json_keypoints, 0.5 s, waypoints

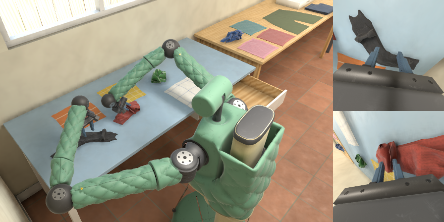R 726 -17 854, 0 -71 -71, 0 71 -71, 24. L 679 340 931, 0 0 -100, -7 100 0, 50. Base. Camera -353 895 2031, 48 -58 -66, -78 -63 -1
{"right": {"points": [726.5, 68.3, 939.0, 726.2, -32.2, 869.9, 726.3, -1.2, 838.7]}, "left": {"points": [679.6, 340.4, 1051.4, 676.9, 374.7, 931.2, 681.7, 305.3, 931.5]}, "base": [0.0, 0.0, 0.000]}

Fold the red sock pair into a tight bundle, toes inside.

{"right": {"points": [728.4, 68.2, 981.3, 725.4, -22.1, 898.7, 726.6, 17.4, 869.9]}, "left": {"points": [678.9, 340.7, 1051.4, 676.6, 374.5, 931.2, 681.2, 305.0, 931.7]}}
